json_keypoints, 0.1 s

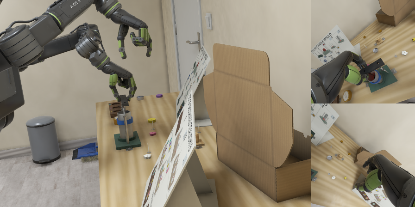R 583 -59 351, -1 -11 -99, 97 22 -3, 39, tips 15 10 125, 15 83 125, 6 44 74, -10 41 66, -22 39 59. L 484 127 170, 0 -1 -100, -96 -29 0, 17, tips 15 -29 124, 24 -62 126, 6 -62 125, -10 -42 56, -22 -41 51. Base. Camera 829 -1318 525, -15 95 -25, 99 13 -10
{"right": {"points": [584.3, -46.3, 470.2, 554.7, -65.4, 351.7, 612.1, -52.4, 349.9], "thumb": [15.0, 9.7, 124.7], "index": [14.9, 83.3, 125.4], "middle": [6.2, 43.8, 74.1], "ring": [-9.8, 40.6, 65.9], "little": [-21.7, 39.4, 59.4]}, "left": {"points": [483.9, 128.2, 289.7, 466.5, 121.7, 169.7, 502.2, 132.7, 169.8], "thumb": [14.7, -29.5, 124.1], "index": [24.2, -61.6, 125.5], "middle": [6.4, -62.1, 125.3], "ring": [-10.5, -41.9, 56.1], "little": [-21.8, -41.4, 50.8]}, "base": [0.0, 0.0, 0.000]}

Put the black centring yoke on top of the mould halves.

{"right": {"points": [584.1, -46.1, 470.3, 554.4, -65.1, 351.9, 612.0, -52.1, 350.1], "thumb": [14.8, 9.6, 124.8], "index": [15.0, 83.8, 125.4], "middle": [6.3, 43.9, 74.2], "ring": [-9.8, 40.5, 65.7], "little": [-21.3, 39.4, 58.8]}, "left": {"points": [486.0, 130.5, 288.1, 475.5, 126.2, 168.1, 497.3, 132.9, 168.1], "thumb": [15.9, -42.2, 120.4], "index": [23.1, -54.8, 123.5], "middle": [6.0, -56.1, 123.0], "ring": [-10.5, -41.8, 55.8], "little": [-21.3, -41.4, 50.6]}, "base": [-0.2, -0.1, 0.000]}
